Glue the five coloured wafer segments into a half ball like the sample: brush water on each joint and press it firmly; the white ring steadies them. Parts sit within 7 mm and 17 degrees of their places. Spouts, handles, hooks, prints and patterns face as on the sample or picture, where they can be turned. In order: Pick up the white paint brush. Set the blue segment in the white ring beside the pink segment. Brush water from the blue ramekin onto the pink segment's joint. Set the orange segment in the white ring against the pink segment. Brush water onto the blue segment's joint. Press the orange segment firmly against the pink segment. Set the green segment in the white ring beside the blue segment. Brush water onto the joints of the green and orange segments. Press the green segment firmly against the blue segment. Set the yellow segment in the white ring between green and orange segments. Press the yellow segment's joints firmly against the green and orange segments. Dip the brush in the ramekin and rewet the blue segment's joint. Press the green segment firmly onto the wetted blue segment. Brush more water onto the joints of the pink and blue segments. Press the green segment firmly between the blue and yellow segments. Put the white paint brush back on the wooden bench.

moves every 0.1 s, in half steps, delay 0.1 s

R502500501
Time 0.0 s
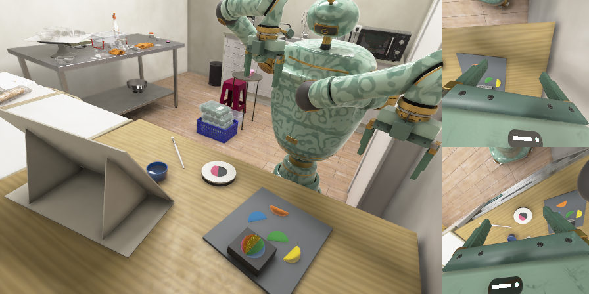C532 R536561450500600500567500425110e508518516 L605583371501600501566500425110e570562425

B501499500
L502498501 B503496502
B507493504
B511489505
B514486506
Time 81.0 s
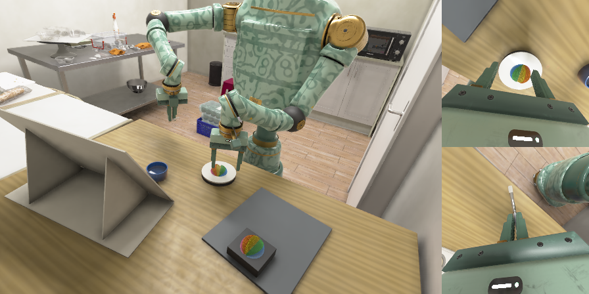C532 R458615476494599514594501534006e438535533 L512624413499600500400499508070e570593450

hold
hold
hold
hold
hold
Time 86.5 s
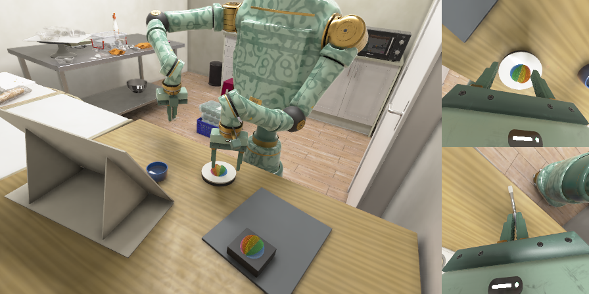C532 R458615476494599514594501534006e438535533 L512624413499600500400499508070e570593450

hold
hold
hold
hold
hold
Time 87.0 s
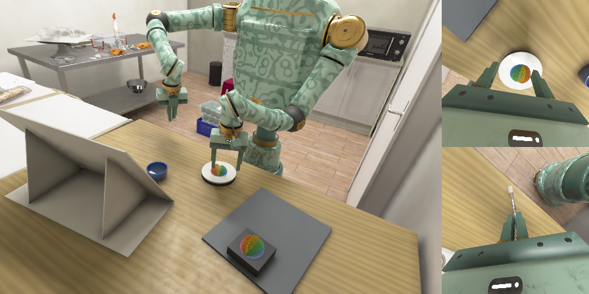C532 R458615476494599514594501534006e438535533 L512624413499600500400499508070e570593450

hold
hold
hold
hold
hold
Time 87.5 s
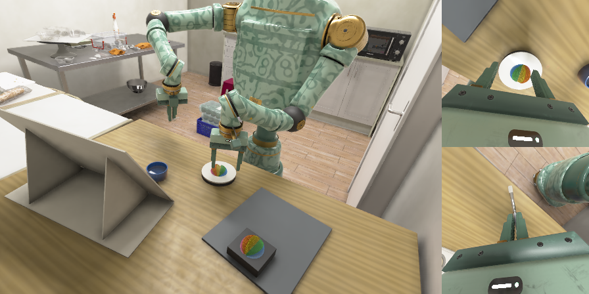C532 R458615476494599514594501534006e438535533 L512624413499600500400499508070e570593450

hold
hold
hold
hold
hold
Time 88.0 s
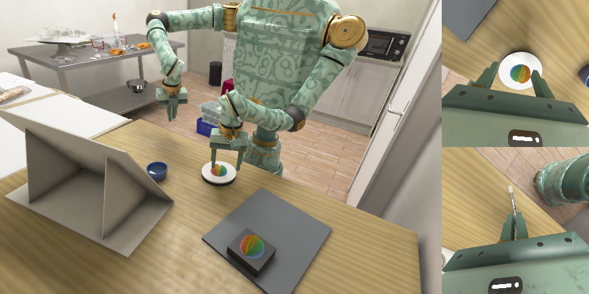C532 R458615476494599514594501534006e438535533 L512624413499600500400499508070e570593450

hold
hold
hold
hold
hold
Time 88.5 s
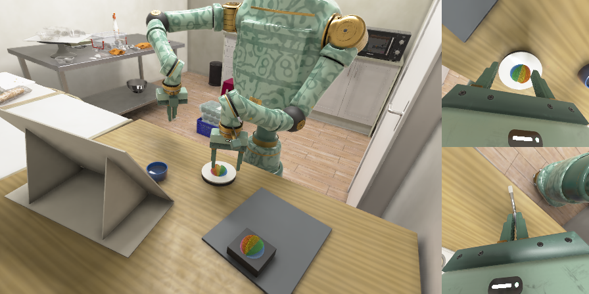C532 R458615476494599514594501534006e438535533 L512624413499600500400499508070e570593450

hold
hold
hold
hold
hold
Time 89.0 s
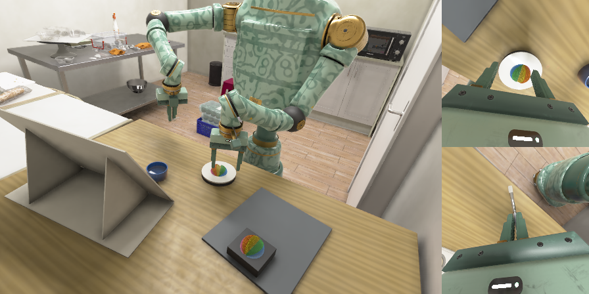C532 R458615476494599514594501534006e438535533 L512624413499600500400499508070e570593450

hold
hold
hold
hold
hold
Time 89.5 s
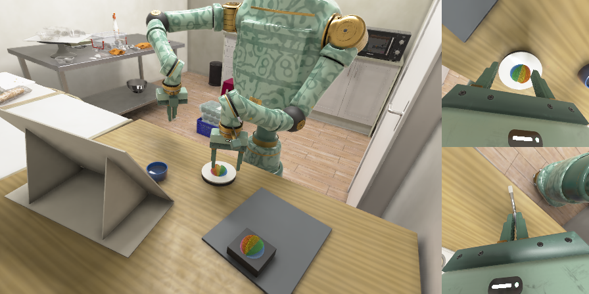C532 R458615476494599514594501534006e438535533 L512624413499600500400499508070e570593450

hold
hold
hold
hold
hold
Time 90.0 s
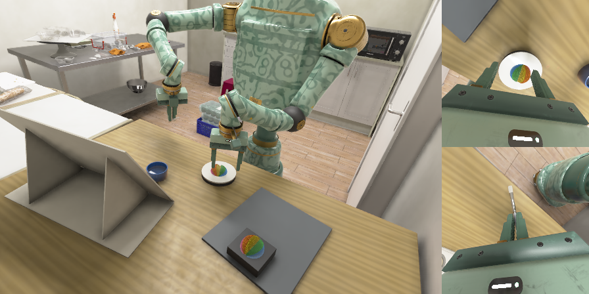C532 R458615476494599514594501534006e438535533 L512624413499600500400499508070e570593450

hold
hold
hold
hold
hold
